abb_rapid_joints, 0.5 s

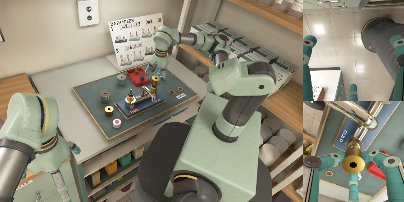R joints 114 80 -105 120 -121 117 -150, 364 -416 157, 0 0 -100, 88 -48 0, 36, tips 0 -26 146, 22 13 146, -23 13 146. L joints 116 53 -88 121 -109 126 -64, 379 247 271, 0 0 -100, 0 -100 0, 142, tips 0 82 147, 71 -41 147, -71 -41 147. Torso joints 373. Base. Camera 115 401 818, 21 -69 -69, -90 -42 14
T_ROB_R: MoveAbsJ [113.7,79.6,-105.3,119.9,-121.4,116.5,-150.1], vmax, fine, tool0;
T_ROB_R: g_MoveTo 36.0;
T_ROB_R: Set_thumb [0.0,-26.2,145.7];
T_ROB_R: Set_index [22.1,12.7,145.9];
T_ROB_R: Set_middle [-22.6,13.3,145.9];
T_ROB_L: MoveAbsJ [116.0,53.5,-88.4,120.9,-109.3,125.8,-64.3], vmax, fine, tool0;
T_ROB_L: g_MoveTo 142.1;
T_ROB_L: Set_thumb [0.0,82.0,146.6];
T_ROB_L: Set_index [71.1,-41.1,146.5];
T_ROB_L: Set_middle [-71.1,-41.0,146.5];
Set_torso [372.8];
Set_base [0.0,0.0,0.0];

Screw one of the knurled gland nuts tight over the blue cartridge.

T_ROB_R: MoveAbsJ [112.7,79.6,-105.4,119.7,-121.4,115.2,-149.5], vmax, fine, tool0;
T_ROB_R: g_MoveTo 21.0;
T_ROB_R: Set_thumb [0.0,-11.5,139.5];
T_ROB_R: Set_index [2.5,1.5,135.9];
T_ROB_R: Set_middle [-3.0,2.0,136.0];
